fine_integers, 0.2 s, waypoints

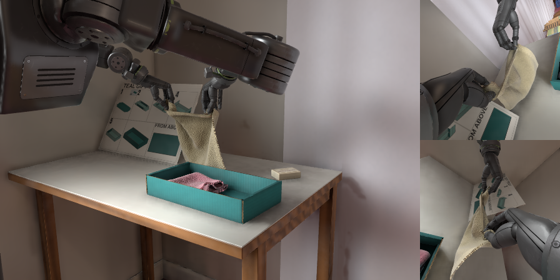R 593 -61 940, 6 12 -99, 47 87 14, 0, tips 15 43 100, 19 50 105, 4 49 105, -11 45 103, -23 46 92. L 599 110 941, 16 -14 -98, -72 66 -21, 0, tips 15 -43 100, 18 -54 107, 2 -41 102, -11 -41 102, -24 -43 92. Base. Camera -332 -656 1082, 82 53 -20, 54 -84 -1
59268,-6140,94014,7538,30082,2086,0,1529,4260,10010,1937,5019,10501,430,4929,10530,-1051,4458,10283,-2319,4552,9170,59861,10980,94102,-12334,27775,-2968,0,1533,-4317,10050,1813,-5393,10689,230,-4073,10191,-1062,-4097,10243,-2365,-4323,9157,0,0,0

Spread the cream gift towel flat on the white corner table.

59290,-6209,94181,7546,30078,2087,0,1935,7269,7587,1614,2512,9269,435,3592,9799,-1042,4422,10255,-2323,4544,9170,59879,11010,94271,-12323,27778,-2949,0,2015,-7470,7459,1597,-2060,9054,432,-3602,9910,-1061,-4089,10243,-2358,-4321,9158,1,15,-3
